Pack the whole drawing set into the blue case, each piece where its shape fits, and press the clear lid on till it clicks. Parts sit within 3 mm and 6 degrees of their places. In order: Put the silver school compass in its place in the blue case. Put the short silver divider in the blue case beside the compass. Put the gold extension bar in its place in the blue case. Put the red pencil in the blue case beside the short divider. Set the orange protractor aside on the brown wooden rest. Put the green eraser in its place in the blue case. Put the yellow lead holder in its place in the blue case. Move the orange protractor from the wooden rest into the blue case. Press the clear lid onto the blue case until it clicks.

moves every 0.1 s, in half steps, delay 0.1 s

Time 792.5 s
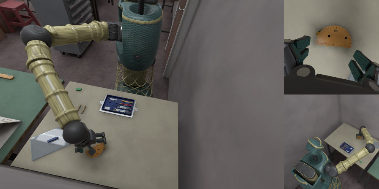C553 R452686299508599509407511464111e384595389

R502522499
R500518500
R501512502
R501508502
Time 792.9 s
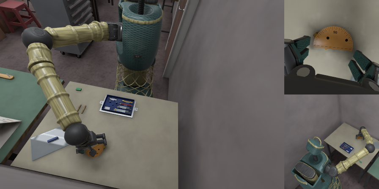C553 R452690298508599509407511464111e384596389

hold
hold
R500498500500500500483
hold
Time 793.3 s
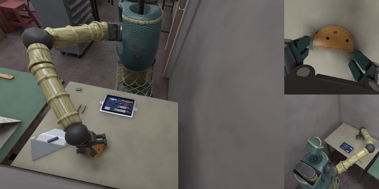C553 R452691298508599509407511464111e384597389

hold
hold
hold
hold
R501474502
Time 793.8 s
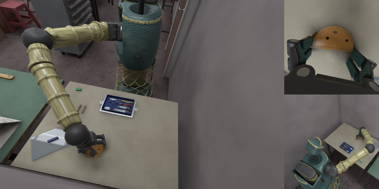C553 R452691298508599509407511464099e384597389

R497448507500498500500
R482426527499490498500
R464424550496480498500
R446440572493472497500
